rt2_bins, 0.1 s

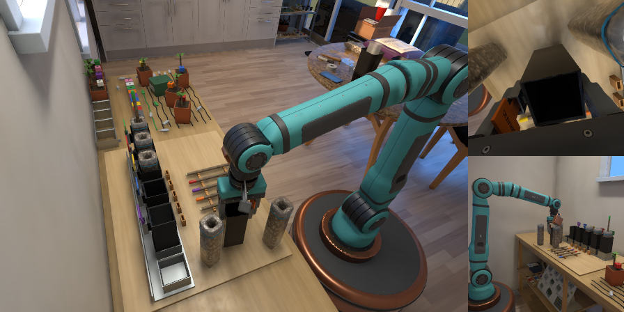R 618 204 907, 0 0 -100, 98 20 0, 77. Camera 696 626 1490, -9 -74 -67, -100 5 8

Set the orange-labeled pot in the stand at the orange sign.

0 128 128 133 128 128 128 82
